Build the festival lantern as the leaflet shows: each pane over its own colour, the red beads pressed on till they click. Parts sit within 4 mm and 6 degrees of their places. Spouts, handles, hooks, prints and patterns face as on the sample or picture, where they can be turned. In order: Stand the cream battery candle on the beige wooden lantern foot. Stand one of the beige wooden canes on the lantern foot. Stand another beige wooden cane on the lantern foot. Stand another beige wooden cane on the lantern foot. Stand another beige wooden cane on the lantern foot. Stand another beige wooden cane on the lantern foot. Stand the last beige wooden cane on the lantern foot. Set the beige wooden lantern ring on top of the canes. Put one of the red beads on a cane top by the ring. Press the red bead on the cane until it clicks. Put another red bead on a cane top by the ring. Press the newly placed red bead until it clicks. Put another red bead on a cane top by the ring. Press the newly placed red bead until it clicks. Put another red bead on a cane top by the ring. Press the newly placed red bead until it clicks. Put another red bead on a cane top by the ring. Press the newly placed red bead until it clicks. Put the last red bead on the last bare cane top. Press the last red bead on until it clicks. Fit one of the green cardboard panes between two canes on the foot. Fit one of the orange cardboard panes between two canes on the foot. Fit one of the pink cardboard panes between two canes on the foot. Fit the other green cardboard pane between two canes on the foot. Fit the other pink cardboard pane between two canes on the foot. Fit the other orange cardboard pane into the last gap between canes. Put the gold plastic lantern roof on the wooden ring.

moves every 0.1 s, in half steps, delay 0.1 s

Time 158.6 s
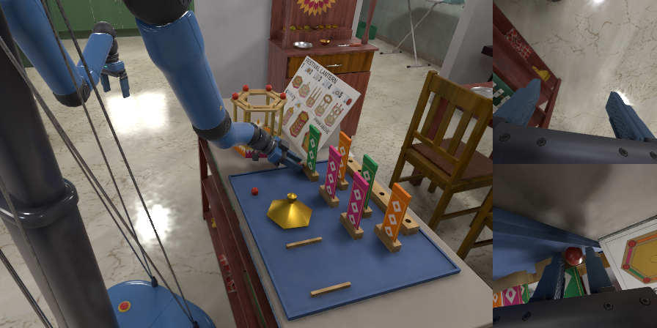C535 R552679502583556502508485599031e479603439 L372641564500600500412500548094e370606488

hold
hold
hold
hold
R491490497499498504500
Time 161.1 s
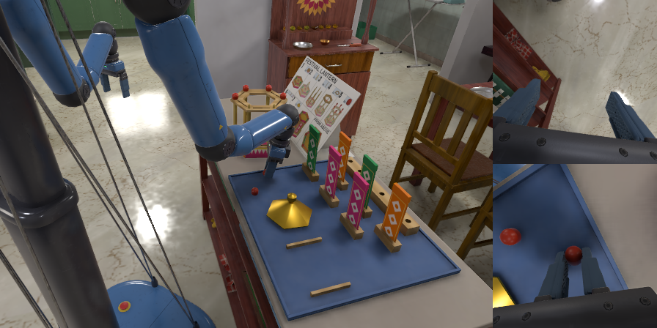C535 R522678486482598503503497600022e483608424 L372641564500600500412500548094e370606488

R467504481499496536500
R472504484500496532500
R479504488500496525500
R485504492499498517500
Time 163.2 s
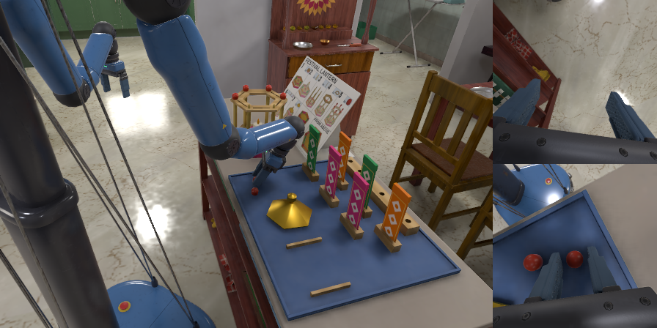C535 R511681480455589500500500600037e485607424 L373641564500600500412500548094e370606488

R500490500501506464500
R500490500499506465500
R502492499499504465500
R502492499498504469500
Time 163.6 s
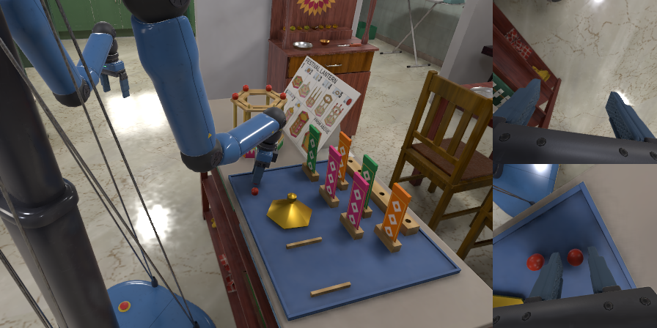C535 R511678480484599501504500600037e475611416 L372641564500600500412500548094e370606488

R502492499499504477500
R502494499501502485500
R500498500
hold
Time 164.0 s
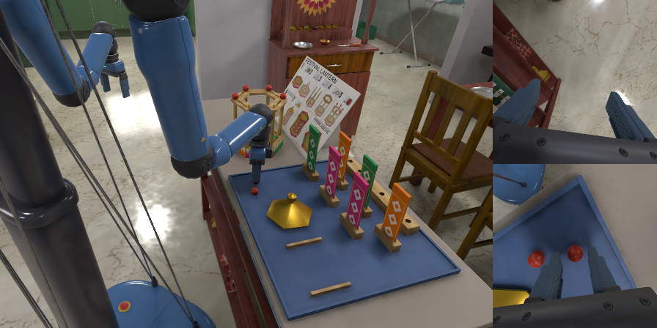C535 R511677480500600501506499600037e470612411 L372641564500600500412500548094e370606488

hold
hold
R500512500
R500522500498500501500
R499526498
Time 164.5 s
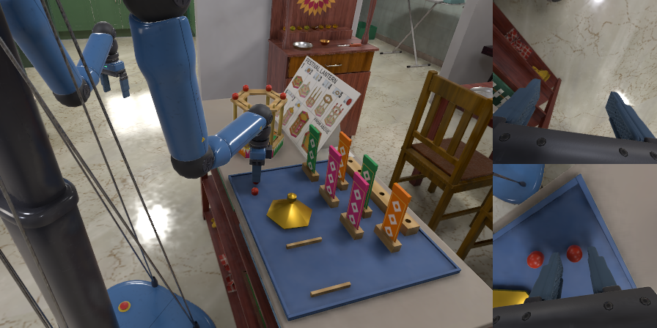C535 R511678480500600501506499600037e470612411 L372641564500600500412500548094e370606488

R500524500
R499516498
R500504500
hold
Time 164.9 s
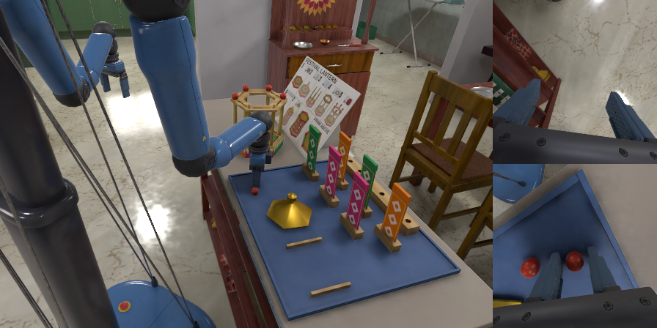C535 R511683480500600500506500600037e471612412 L372641564500600500412500548094e370606488

R500498500500500500480
hold
hold
hold
hold
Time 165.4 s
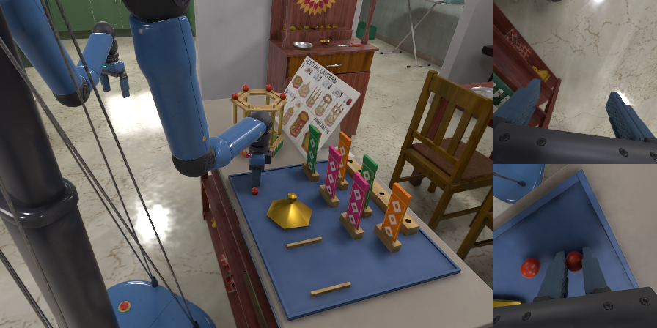C535 R511683480500600500506500600023e471612412 L372641564500600500412500548094e370606488

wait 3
R499496498 L500494500
R499482498e499484498 L500482500e500482500
R500464500e500466500 L500466500e500464500
R500454500e500456500 L500454500e500456500
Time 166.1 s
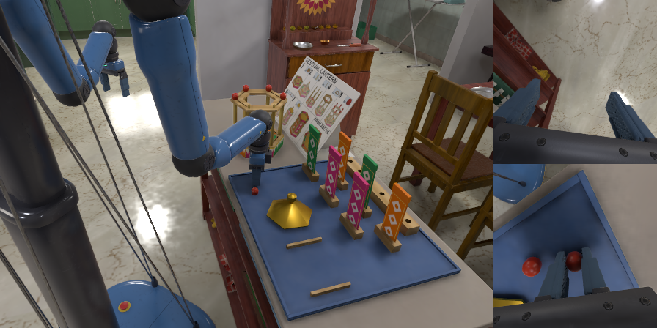C535 R511681480500600500506500600022e470611412 L372639564500600500412500548094e370604488

R500454500e499458498 L499452498e501458502
R500460500e500460500 L499458498e500460500
R500472500e500464500 L500474500e499466498
hold
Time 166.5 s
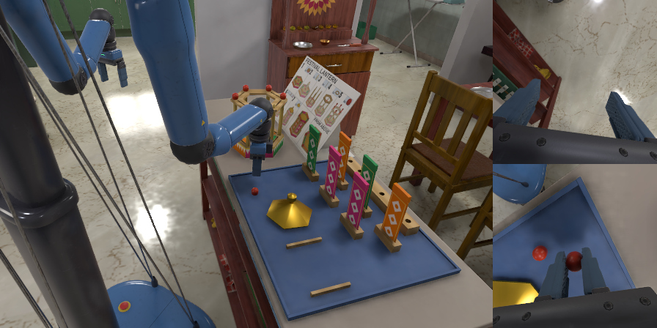C535 R511671480500600500506500600022e470601412 L372629564500600500412500548094e370595488

hold
hold
hold
hold
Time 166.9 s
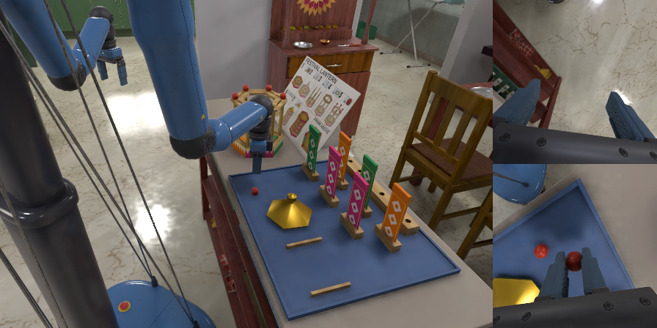C535 R511670480500600500506500600022e470599412 L372629564500600500412500548094e370593488

R500484500
R501468502
R506446517
R511428534
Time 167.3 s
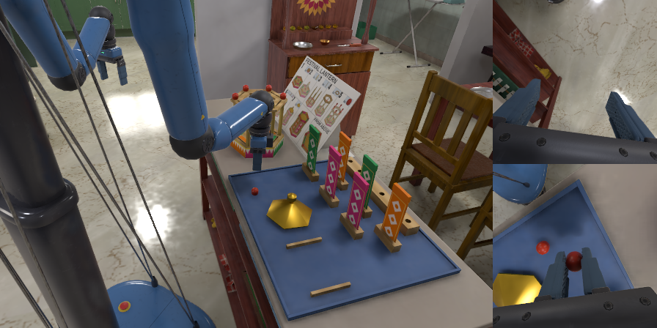C535 R512665480500600500506500600022e470599412 L372628564500600500412500548094e370593488

R517420553
R521422565
R523426572
R525428576
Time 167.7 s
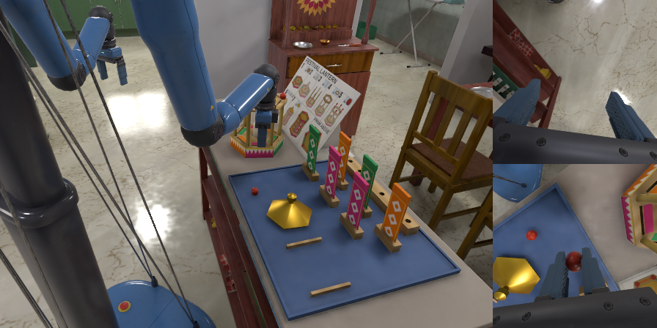C535 R516648493500600500506500600022e475597421 L372628564500600500412500548094e370593488

R525430576
R523432577
R524436581
R526440582
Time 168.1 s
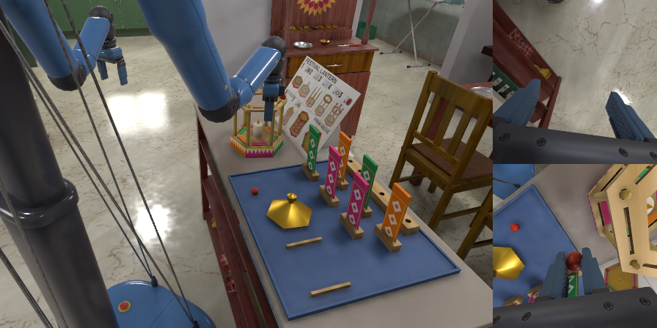C535 R521633510500600500506500600022e483589438 L373628564500600500412500548094e370593488

R525454576
R520474567
R513500542
R506518517 L499498498
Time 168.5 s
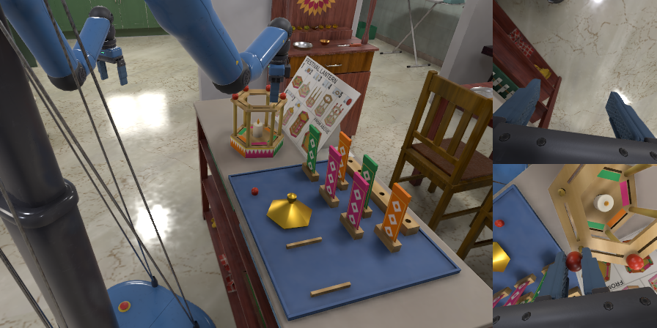C535 R526625526500600500506500600022e490577454 L372628564500600500412500548094e370593488

R501516502
hold
hold
hold
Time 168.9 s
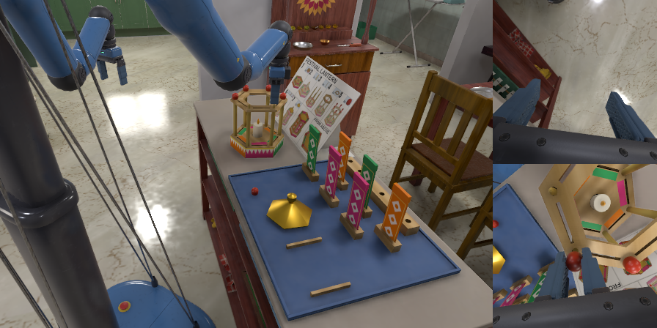C535 R526628527500600500506500600022e491576455 L372628564500600500412500548094e370593488

R502504499
R503506501
R502508499
R502508499
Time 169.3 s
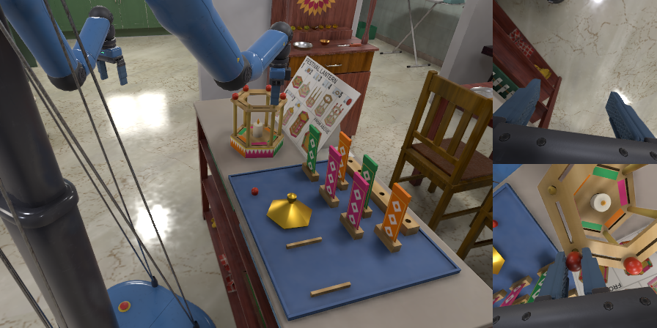C535 R526629527500600500506500600022e491576455 L372628564500600500412500548094e370593488

R499512498
R500512500
R500514500
R500514500500500500510
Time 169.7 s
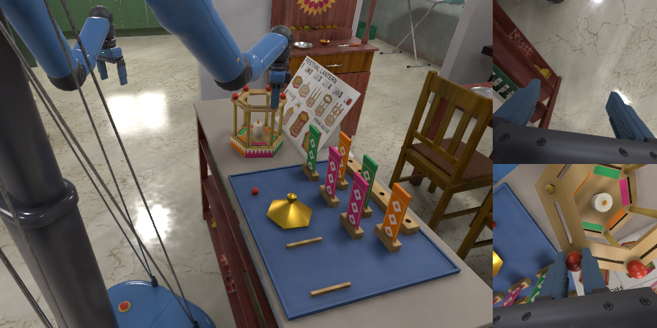C535 R527632527500600500506500600022e491576455 L372628564500600500412500548094e370593488

hold
hold
hold
hold
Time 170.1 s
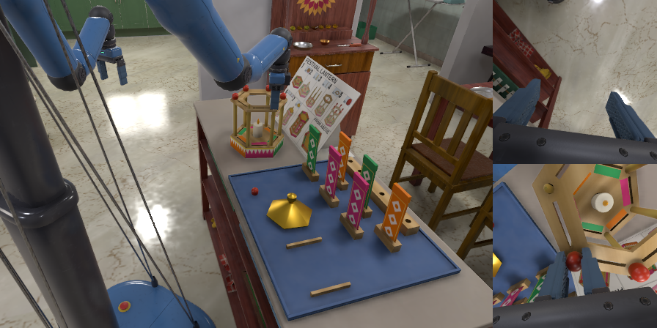C535 R526633527500600500506500600026e491576455 L372628564500600500412500548094e370593488

R500500500
R500498500
R500488500
R500476500
R499470498
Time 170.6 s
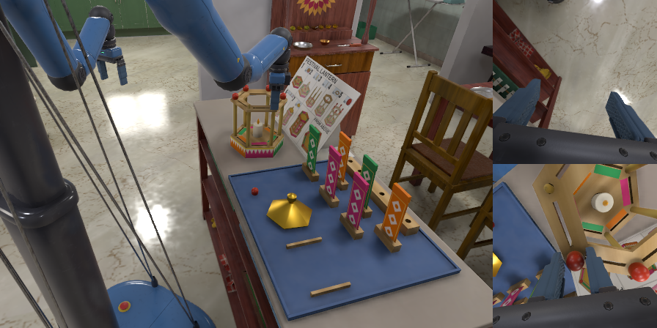C535 R527632527500600500506500600032e491576455 L372628564500600500412500548094e370593488

R499472498
R499484498
hold
hold
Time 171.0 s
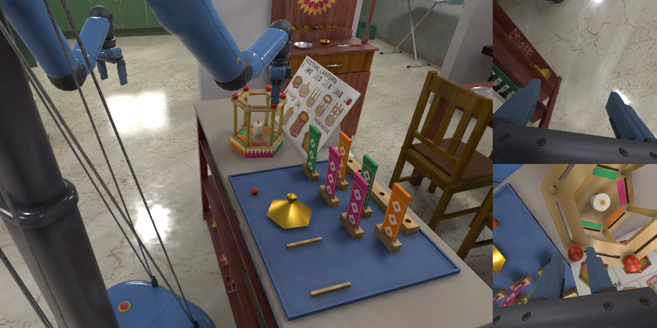C535 R526627527500600500506500600032e491576455 L372628564500600500412500548094e370593488

R500500500500500500468
hold
hold
hold
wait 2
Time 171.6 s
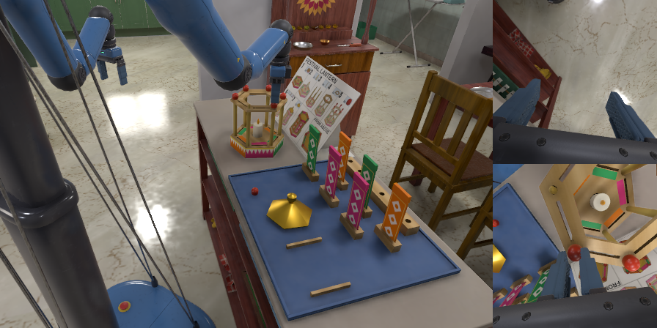C535 R526627527500600500506500600011e491575455 L372628564500600500412500548094e370593488

R500500500
R500504500
R500508500
R499514498
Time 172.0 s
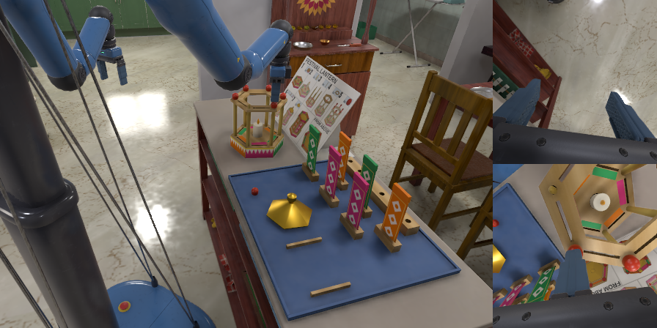C535 R526628527500600500506500600000e491575455 L372628564500600500412500548094e370593488

R499522496
R499530496
R498536494
hold
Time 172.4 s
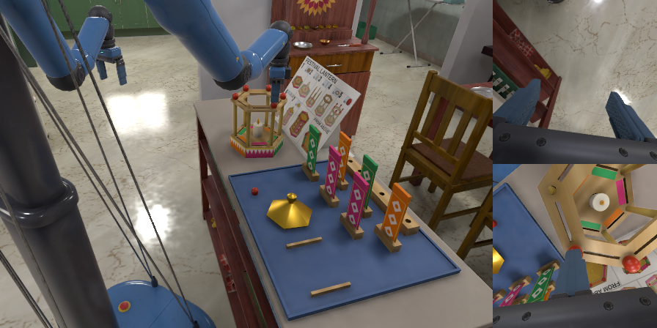C535 R526628527500600501506499600000e491575455 L372628563500600500412500548094e370593488

R501536496
hold
hold
R499520496
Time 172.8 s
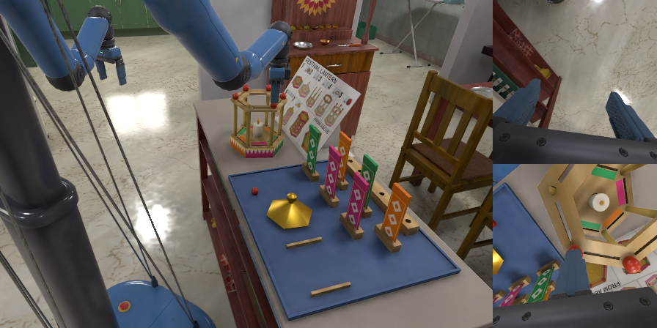C535 R526628527501600502506498600000e491575455 L372628563500600500412500548094e370593488

R499506496
R500492494498498501500
R496480482500494500500
R488484456499486498500
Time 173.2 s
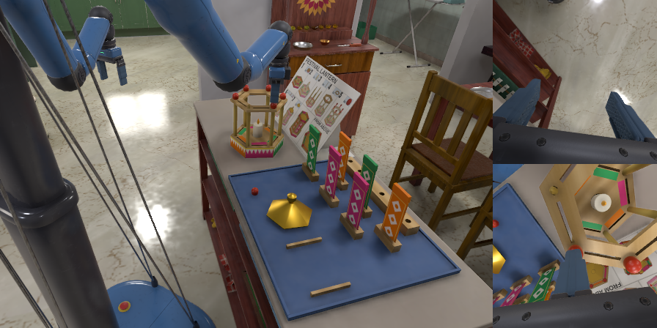C535 R526628526500600500505500600000e490576455 L373628564500600500412500548094e370593488

R479502429499476496500
R474520412501472496500
R474534407501470496540
R477550409501470496540
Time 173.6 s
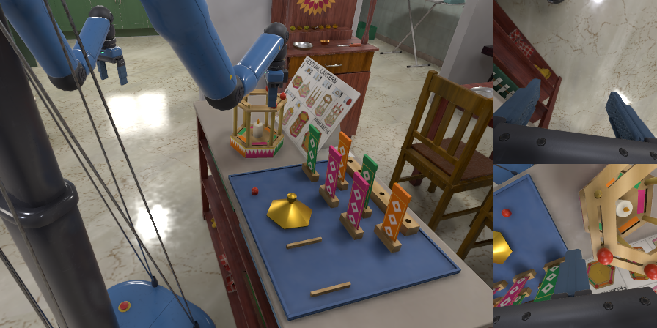C535 R522628513502600501490499599000e485586443 L372628564500600500412500548094e370593488

R479560414501474496540
R478562419499476496540
R478562419499476498533
R477562417501476497500
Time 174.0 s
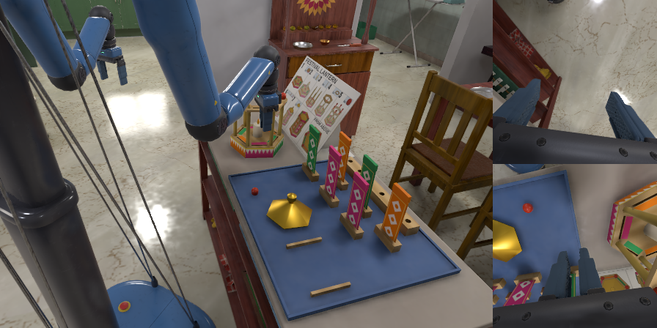C535 R517640493505600502469500595023e476596423 L373628564500600500412500548094e370593488

R477562417501474497500
R479568423501472496500
R482574430501470496500
R485578440501470497500
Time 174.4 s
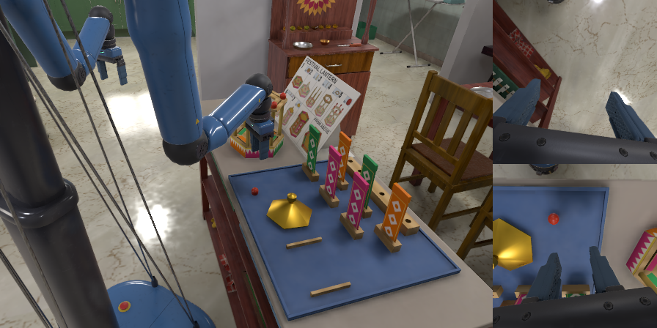C535 R512654475507600504451500587042e466600405 L372628564500600500412500548094e370593488

R487576452501472497500
R493558471501482497500
R498538488
R499518498
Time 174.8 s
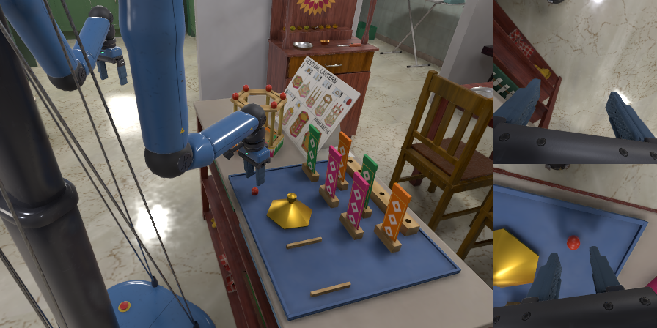C535 R510670465508599507435500576042e460600396 L372628564500600500412500548094e370593488

R500506500500500500500
hold
hold
R500508500
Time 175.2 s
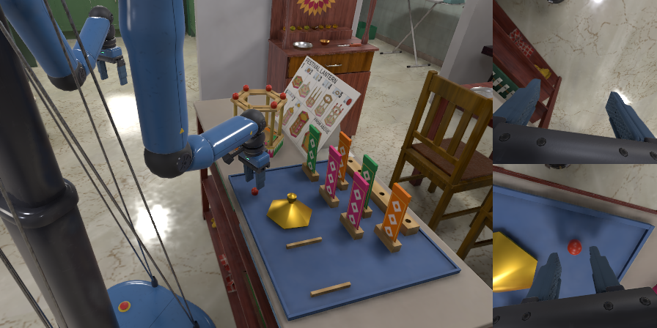C535 R510672465508599507434500575042e460600396 L372628564500600500412500548094e370593488

R503520501
R503534501
R503540503
R503536503
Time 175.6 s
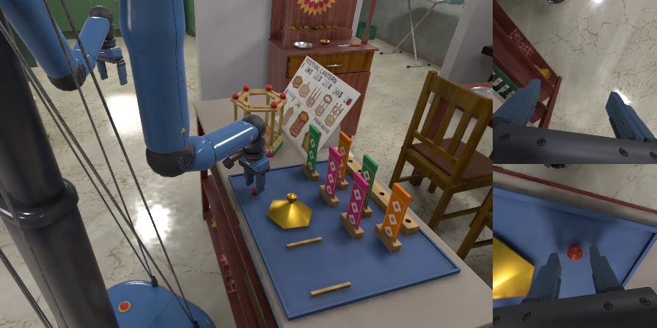C535 R510678465508599507434500575042e461600397 L372628564500600500412500548094e370593488

R503524501
R502512499
hold
hold
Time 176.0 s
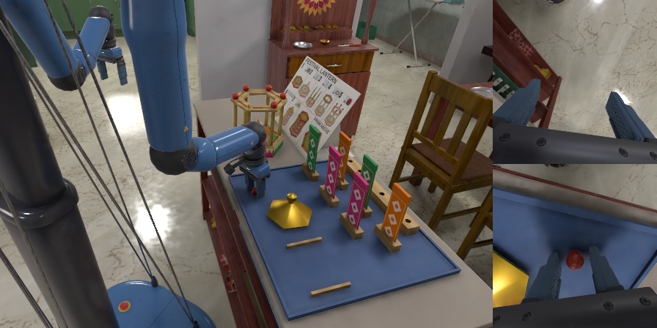C535 R511683465508599507434500575042e462600399 L372628564500600500412500548094e370593488

R500498500500500500476
hold
R500500500
hold
hold
